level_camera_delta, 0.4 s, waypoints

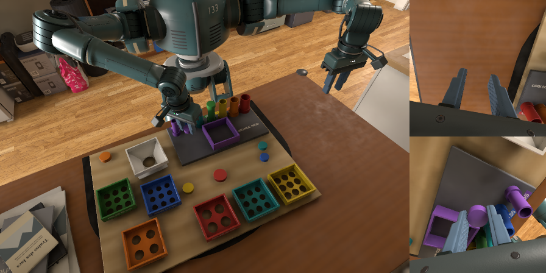R -86 570 505, 7 99 13, -88 0 47, 28. L 375 487 580, 1 100 0, -95 0 -30, 33. Base. Camera 683, -4 77 63, 100 5 0

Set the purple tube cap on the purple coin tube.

R444493538506500497472 L500500500500500500500 B500500500
